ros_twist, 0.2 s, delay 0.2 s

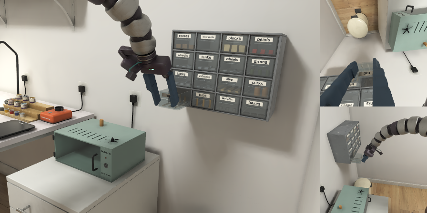R 736 274 360, 35 35 -87, -74 67 -2, 55. Camera 484 -635 585, 26 93 -25, 96 -26 5

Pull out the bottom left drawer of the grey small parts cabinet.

twist: {linear: {x: -0.014, y: -0.010, z: 0.000}, angular: {x: 0.00, y: 0.00, z: 0.00}}
gripper: {position: 0.047}
